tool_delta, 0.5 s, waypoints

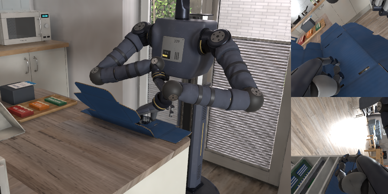R 68 492 1283, -40 84 -36, 76 9 -64, 0, tips 33 78 94, 29 110 121, 5 40 64, -10 37 58, -22 38 55. L 17 504 1097, -5 100 4, 79 6 -61, 0, tips 33 -78 95, 29 -113 120, 5 -40 64, -10 -38 58, -22 -38 54. Base. Camera 1379, 1 32 95, 100 -2 0

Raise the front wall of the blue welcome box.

R520500554500486501500m500500501r500500500l500500500 L500501514493500499500t501501501i497511504m500500500r500500500l500500500 B500500500
